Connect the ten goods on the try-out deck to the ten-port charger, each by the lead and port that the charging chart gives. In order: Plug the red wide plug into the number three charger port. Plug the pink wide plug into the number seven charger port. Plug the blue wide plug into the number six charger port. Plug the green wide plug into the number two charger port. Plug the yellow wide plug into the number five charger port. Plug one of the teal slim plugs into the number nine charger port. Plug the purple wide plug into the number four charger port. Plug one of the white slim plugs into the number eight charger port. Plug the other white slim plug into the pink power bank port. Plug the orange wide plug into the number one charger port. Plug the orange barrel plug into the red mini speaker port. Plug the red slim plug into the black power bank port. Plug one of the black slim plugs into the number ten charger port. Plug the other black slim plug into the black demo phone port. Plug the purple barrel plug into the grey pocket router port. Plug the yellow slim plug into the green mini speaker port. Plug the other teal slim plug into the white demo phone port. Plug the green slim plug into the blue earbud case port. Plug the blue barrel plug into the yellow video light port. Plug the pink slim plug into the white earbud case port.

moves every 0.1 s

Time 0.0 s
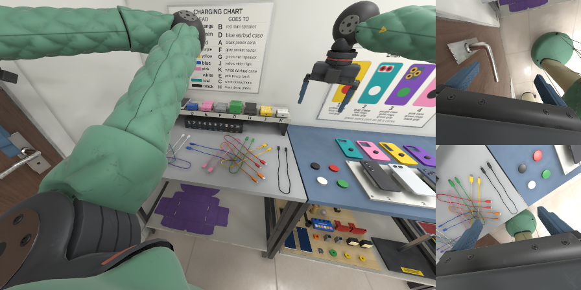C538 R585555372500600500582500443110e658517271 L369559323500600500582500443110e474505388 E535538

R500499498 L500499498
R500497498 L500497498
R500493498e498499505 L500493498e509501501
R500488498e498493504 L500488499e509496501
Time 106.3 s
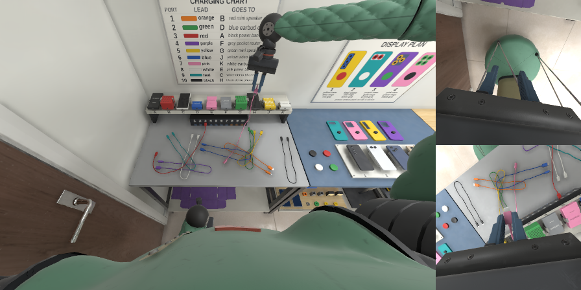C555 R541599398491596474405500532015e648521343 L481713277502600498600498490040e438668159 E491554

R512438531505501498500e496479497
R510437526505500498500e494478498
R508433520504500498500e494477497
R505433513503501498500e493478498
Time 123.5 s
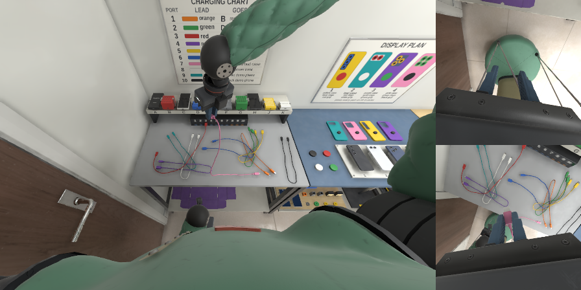C554 R493598352488598518583500555015e606478351 L482713277502600498599498490040e439668160 E491554

R503539536506530502500e492542529
R508538536506529502500e498545526
R511538536506528502500e495536521
R512537536506527501500e493533519
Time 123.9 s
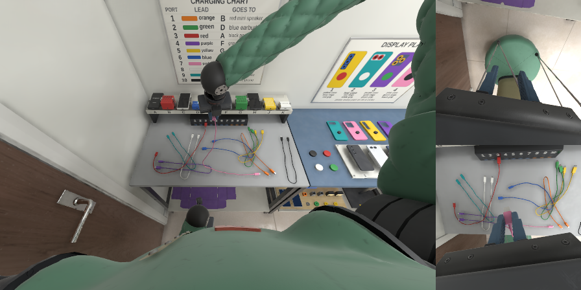C555 R495615367495596529599500517015e602493361 L482713277502600498600498490040e439668159 E491554

R513539535507521500500e506553520
R515539534507514500500e521568516
R518540533506506500500e529571510
R519542532506500500500e527563505
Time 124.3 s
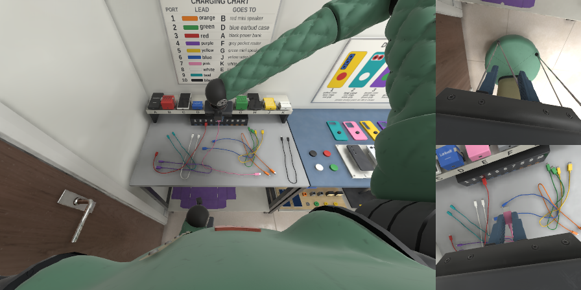C555 R501632382502593537600500495015e609518367 L482713277502600498599498490040e439668159 E491554

R519542530506497500500e522550501
R518541528506497500500e521549498
R516542528505497500500e518547497
R514544528504498500500e510537499
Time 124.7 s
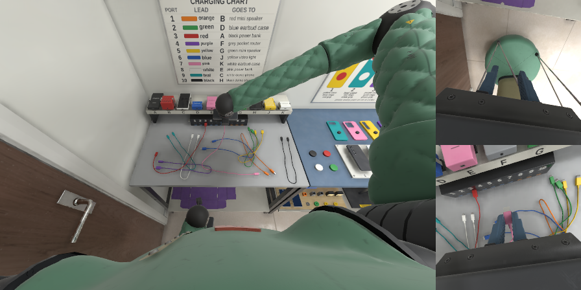C555 R508650394500590543600500499015e616538367 L481713277502600498600498490040e438668159 E491554

R512546527503499500500e499532502
R509546526503499500500e497532503
R506543526e501543499
R504538527e499541499
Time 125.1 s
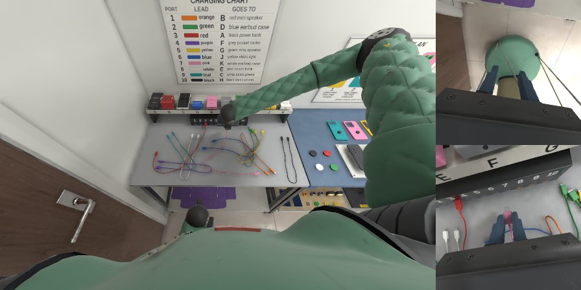C555 R512671406500589546600500501015e617553367 L482713277502600498599498490040e439668159 E491554

R503527524
R501520519
R500507511
hold
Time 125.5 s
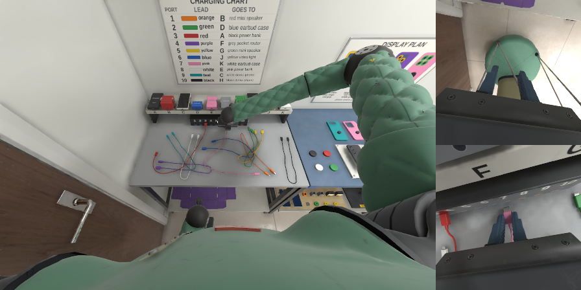C555 R513680414499589546600500501015e615561368 L481713277502600498599498490040e438668159 E491554

hold
hold
R499499499
hold
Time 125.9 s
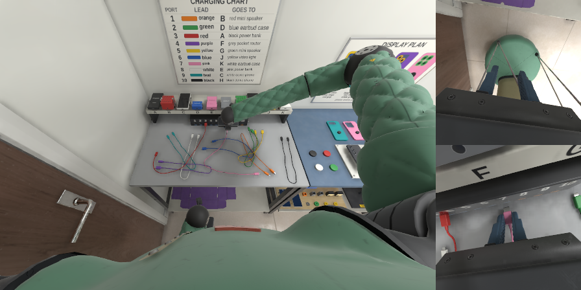C555 R513680414499589546600500501015e615561368 L481713277502600498599498490040e439668159 E491554

R499499500
hold
hold
hold
R500498502
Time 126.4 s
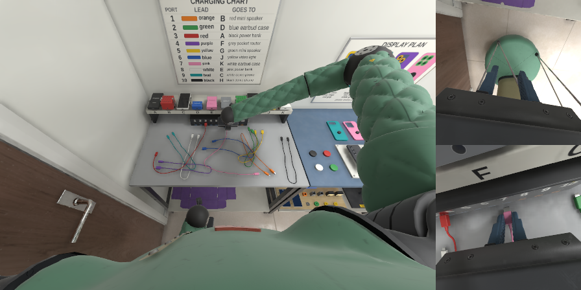C555 R513680414499589546600500501015e615561368 L481713277502600498600498490040e439668159 E491554

R501498504
R500498504
R499498504
R499498505
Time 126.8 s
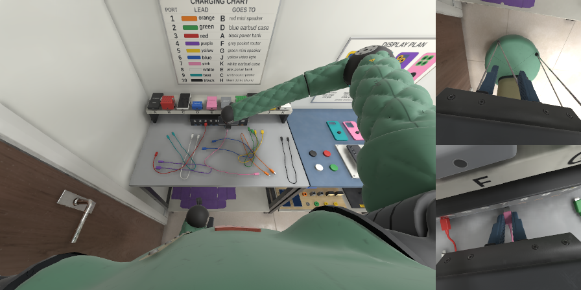C555 R513680416499589546600500501015e615561368 L481713277502600498599498490040e438668159 E491554

R500498506
R500499506
R500499508
R500499509e493500503
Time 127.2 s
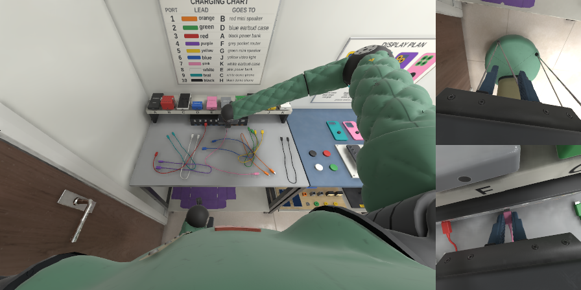C554 R513680419499589545600500501015e614561368 L481713277502600498599498490040e439668160 E491554

R500499509
hold
hold
R500499501
R500499498
